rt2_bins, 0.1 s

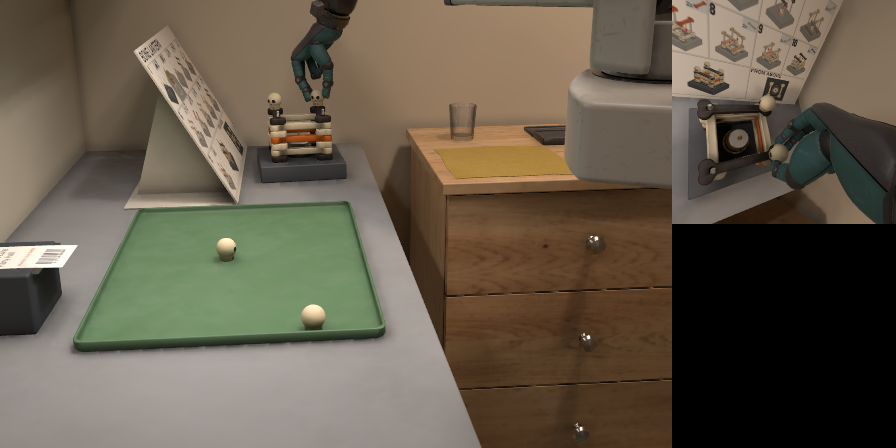R 690 -362 143, -22 7 -97, 94 -23 -23, 20, tips 13 29 122, 24 64 123, 6 64 123, -8 29 64, -17 31 57. Base. Camera -7 1170 431, 38 -87 -31, -92 -39 -2

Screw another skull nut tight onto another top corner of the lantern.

0 127 128 128 129 128 82 240 128 128 128 128 128 128 128 128 128 128 128 128 128 128 128 128 128 128
